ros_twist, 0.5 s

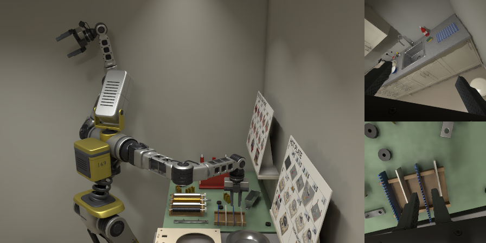R 333 -573 937, 0 1 -100, 65 -76 -1, 22. L -21 277 1624, -78 47 -42, 59 31 -75, 110. Base. Camera -906 -1544 1806, 65 70 -29, 73 -68 -1

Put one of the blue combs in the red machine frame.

right_twist: {linear: {x: -0.007, y: 0.010, z: -0.074}, angular: {x: 0.00, y: 0.00, z: 0.00}}
right_gripper: {position: 0.022}
left_twist: {linear: {x: 0.000, y: 0.000, z: 0.000}, angular: {x: 0.00, y: 0.00, z: 0.00}}
left_gripper: {position: 0.110}
cmd_vel: {linear: {x: 0.000, y: 0.000}, angular: {z: 0.000}}
